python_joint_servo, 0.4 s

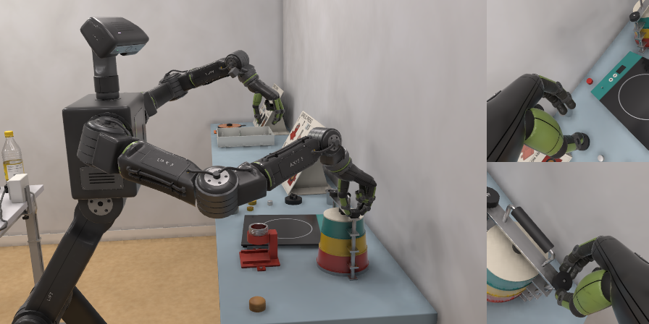R joints 71 32 -57 71 61 -69 9, 654 -192 193, 0 0 -100, 93 37 0, 21, tips 14 30 124, 24 68 125, 6 66 125, -10 40 63, -21 39 57. L joints 110 70 -88 106 -89 73 -162, 485 307 341, 0 1 -100, -94 34 0, 35, tips 15 -22 125, 24 -71 125, 6 -71 125, -10 -41 66, -21 -39 59. Torso joints 459. Base. Camera 310 -1429 664, 5 96 -26, 100 -6 -3
right.servo_j([1.247, 0.566, -0.993, 1.240, 1.068, -1.203, 0.161])
right.gripper.move(0.021)
right.move_thumb(0.014, 0.030, 0.124)
right.move_index(0.024, 0.068, 0.125)
right.move_middle(0.006, 0.066, 0.125)
right.move_ring(-0.010, 0.040, 0.063)
right.move_little(-0.021, 0.039, 0.057)
left.servo_j([1.922, 1.221, -1.529, 1.852, -1.556, 1.280, -2.824])
left.gripper.move(0.035)
left.move_thumb(0.015, -0.022, 0.125)
left.move_index(0.024, -0.071, 0.125)
left.move_middle(0.006, -0.071, 0.125)
left.move_ring(-0.010, -0.041, 0.066)
left.move_little(-0.021, -0.039, 0.059)
torso.move(0.459)
base.move(0.000, 0.000, 0.000)

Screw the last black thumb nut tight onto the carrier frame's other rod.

right.servo_j([1.274, 0.414, -1.062, 1.262, 0.585, -1.577, 1.124])
right.gripper.move(0.006)
right.move_thumb(0.019, 0.054, 0.115)
right.move_index(0.022, 0.054, 0.121)
right.move_middle(0.005, 0.053, 0.120)
right.move_ring(-0.009, 0.040, 0.058)
right.move_little(-0.021, 0.040, 0.053)
left.servo_j([1.920, 1.218, -1.530, 1.847, -1.556, 1.278, -2.826])
left.gripper.move(0.034)
left.move_thumb(0.015, -0.021, 0.125)
left.move_index(0.024, -0.070, 0.125)
left.move_ring(-0.010, -0.040, 0.066)
left.move_little(-0.021, -0.039, 0.060)
